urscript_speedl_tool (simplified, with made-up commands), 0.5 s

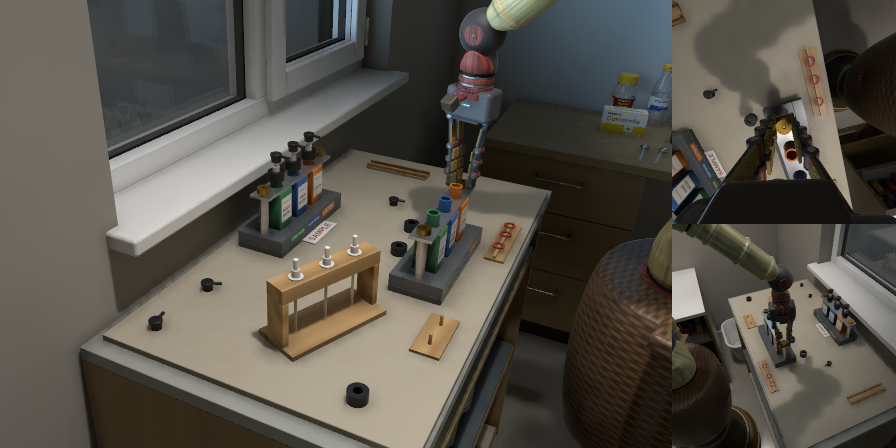R 267 498 1163, 0 100 1, 76 0 -65, 24. Base. Camera 655, 2 47 88, 100 -3 0

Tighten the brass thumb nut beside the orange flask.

speedl(in_tool([-0.001, -0.001, 0.000, 0.00, 0.00, 1.46]), a=5)
rq_move(228)
set_base([0.000, 0.000, 0.000])
